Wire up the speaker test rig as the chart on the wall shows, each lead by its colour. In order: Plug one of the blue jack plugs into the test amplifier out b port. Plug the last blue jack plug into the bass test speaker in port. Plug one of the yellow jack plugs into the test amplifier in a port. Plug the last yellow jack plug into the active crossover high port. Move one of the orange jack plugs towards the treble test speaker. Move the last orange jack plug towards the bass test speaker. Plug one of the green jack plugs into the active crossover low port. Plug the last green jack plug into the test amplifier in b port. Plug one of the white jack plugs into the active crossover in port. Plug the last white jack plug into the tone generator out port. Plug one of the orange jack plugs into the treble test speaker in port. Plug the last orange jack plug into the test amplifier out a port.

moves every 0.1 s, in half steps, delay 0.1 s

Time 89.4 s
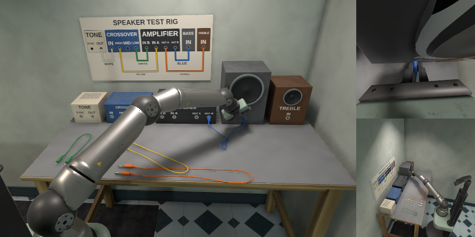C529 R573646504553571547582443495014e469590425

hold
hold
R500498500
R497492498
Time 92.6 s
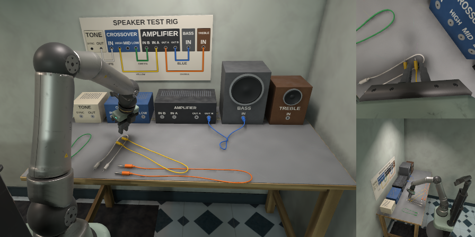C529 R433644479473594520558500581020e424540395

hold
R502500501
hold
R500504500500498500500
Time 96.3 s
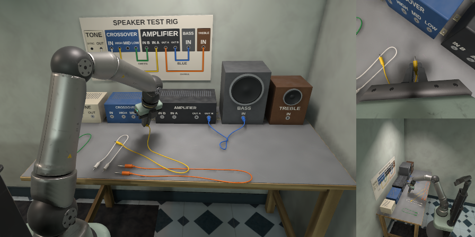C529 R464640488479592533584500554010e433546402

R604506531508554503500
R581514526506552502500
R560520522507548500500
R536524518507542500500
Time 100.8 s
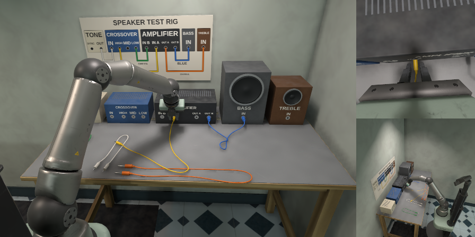C529 R489645508503588547600500494023e435556416

R487466475500494500500
R471474472497486501500
R450484466497476501500
R429494459496466500500
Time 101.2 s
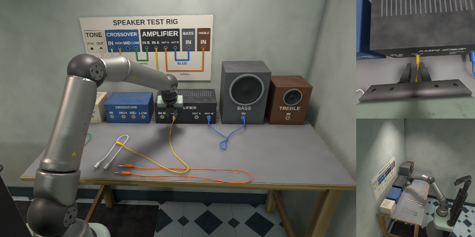C529 R485638503499589546600500501023e433550409

R408498451493456500497
R395500445491448499500
R391500440492446497500
R387502440492446497500
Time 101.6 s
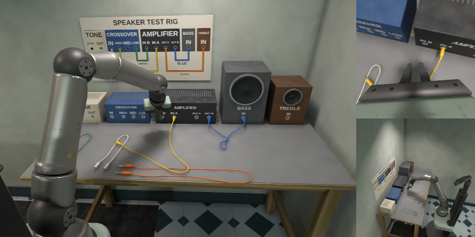C529 R464638491486591539594500535020e429543398

R387508440492446497500
R389514439492446497500
R402518445495450497500
R418520454495458497500
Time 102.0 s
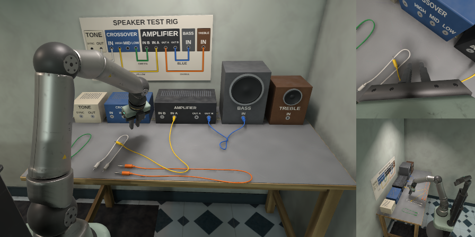C529 R440640478475593527572500569020e424539390

R439518466497470498500
R462512478498482499500
R481506488498490499500
R492502495
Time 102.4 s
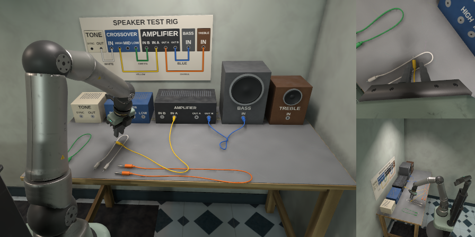C529 R429643471472594520557500582020e422538388

hold
hold
hold
R502506501
R502512501
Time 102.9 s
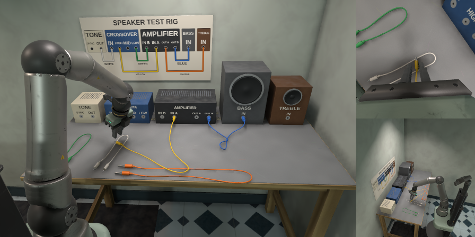C529 R428644471472594519556500583020e422538388

R502524501
R503534499e499508521
R501538498500502500500
R500536500
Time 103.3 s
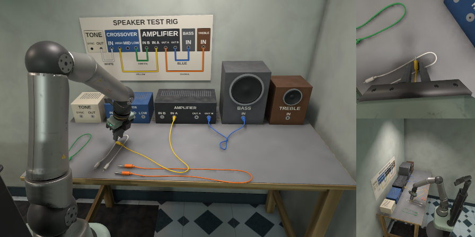C529 R429650471472594519556500583020e422539392

R500526500
R500516500
R500506500
R500502500500500500480
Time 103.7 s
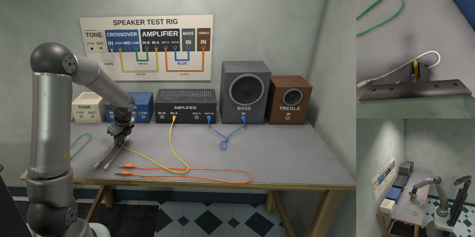C529 R429655471472594519557500582020e423540395

hold
R500500500
hold
hold
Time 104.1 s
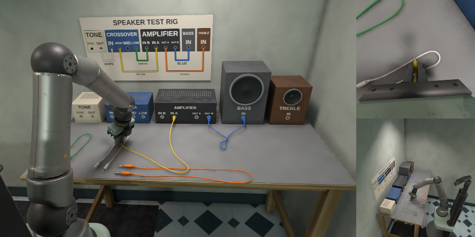C529 R429655471472594519557500582011e423540395

R500492500
R500482500
R498464506500502500500
R498452515500504500500
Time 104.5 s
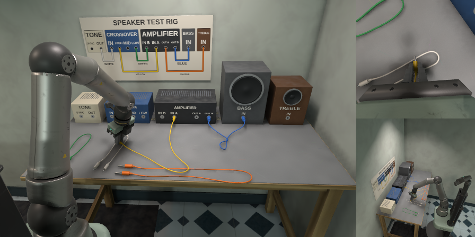C529 R428650471472594520557500582011e422539392

R494448536500516500500
R490450557500532500500
R486466581500550500500
R486486596500566500500
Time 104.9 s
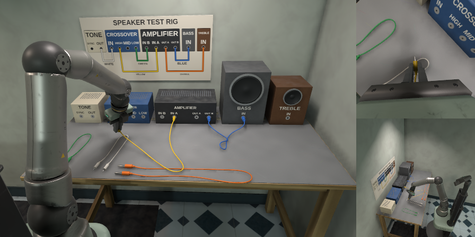C529 R426640483477594525575500566011e419540393

R488506590500578500500
R491516570500582500500
R497522550503572499500
R502526534503558499500
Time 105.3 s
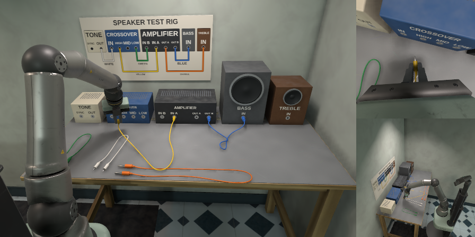C529 R424643499494594533599500515011e411544402

R504520527501540498500
R504514527500524500500
R503506521500512500500
R502502515
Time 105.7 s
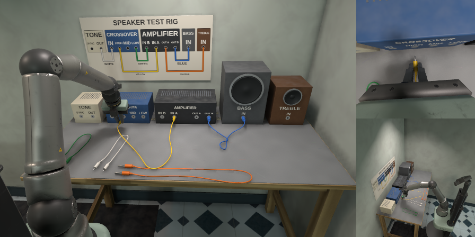C529 R425646505502594534600500494011e406547408

hold
hold
hold
hold
R502500508
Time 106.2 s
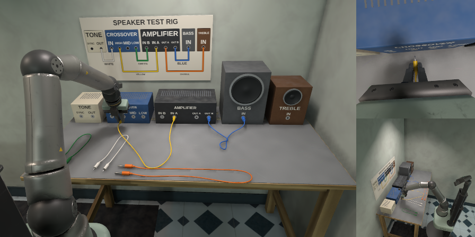C529 R425646506502594534600500494011e406548408

R502500515
R502500515
R500498514
R502500515
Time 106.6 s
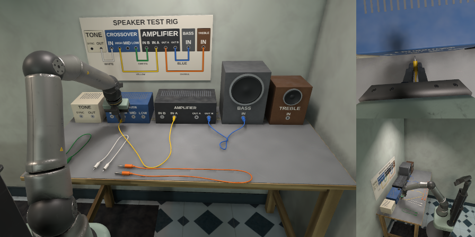C529 R425646509502594534600500494011e406549411

R501500517
R501500517
R502500520e493512515
R503500521
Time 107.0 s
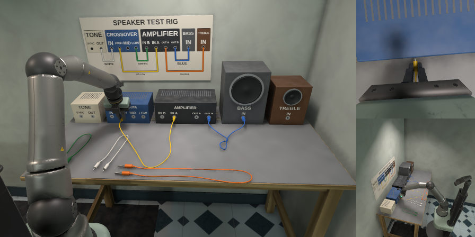C529 R426646512502594533600500494011e406551413

R503500521
R502500520
R501500510
R500500504
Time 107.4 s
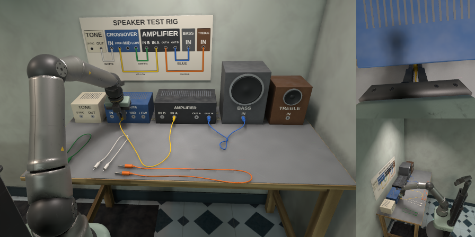C529 R426646513502595533600500494011e405552415

R499500497
R500500496
hold
hold
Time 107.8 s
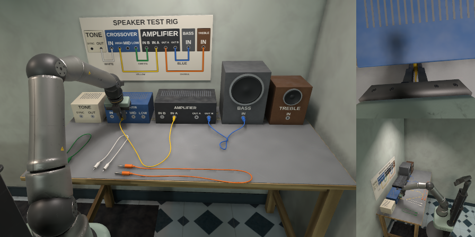C529 R426646513502594534600500494011e405552414

R500500496500500500512
hold
R499498497
hold
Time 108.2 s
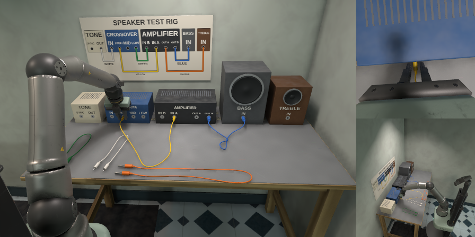C529 R426646513502594535600500494023e406551413

R500496500
R499490497
R500480493
R500470486
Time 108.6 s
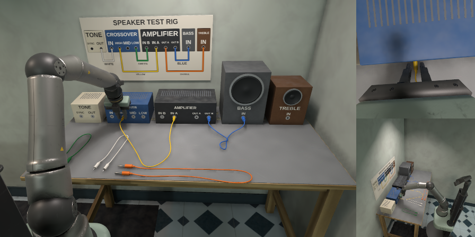C529 R426644512502594535600500494023e405550412

R502466475500494500500
R508472462500484500500
R517482444503470499500
R520492425504458500500
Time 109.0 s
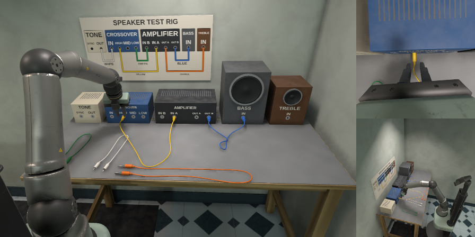C529 R427638504498593535600500507023e410544403

R523496408506448502500
R527498394505438503500
R531500385505434503500
R530500382507432504500
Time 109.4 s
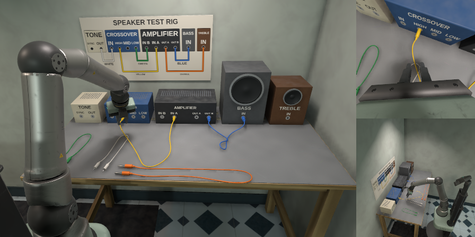C529 R433638481481592535587500549023e420537387

R529502381506432506500
R530504382505432508500
R530510382503434507500
R531516380503434507500
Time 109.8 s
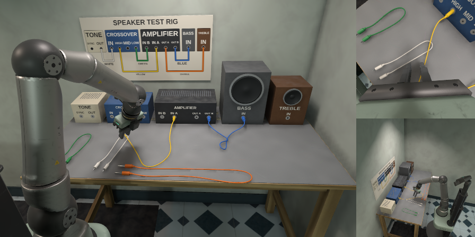C529 R440639455461589524553499585023e423535377

R529518391500440507500
R526518407498450506500
R518516431500462504500
R514512456501474503500
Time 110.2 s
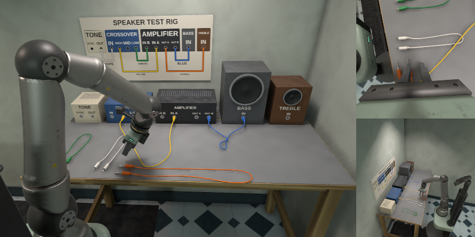C529 R445642435451587509517499599023e427535376

R508508477499486502500
hold
R501500498
hold
hold
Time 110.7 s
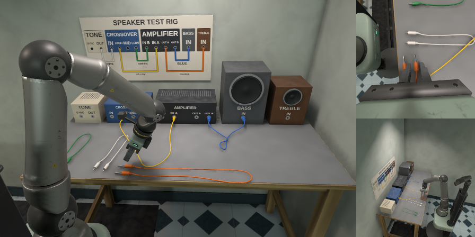C529 R447643432450586506511500599023e427536377

R500506500
R500512500500498500500
R500524500500496500500
R500534500
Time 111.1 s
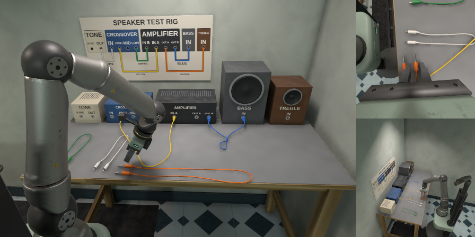C529 R447646432450587505509500600023e429536379

R500538500500498500500
R500536500e508508529
R500528500
R500516500
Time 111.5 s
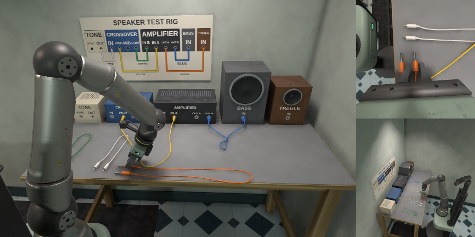C529 R446653432450586504508500600023e431538385

R501508498
R500502500498500499477
hold
hold
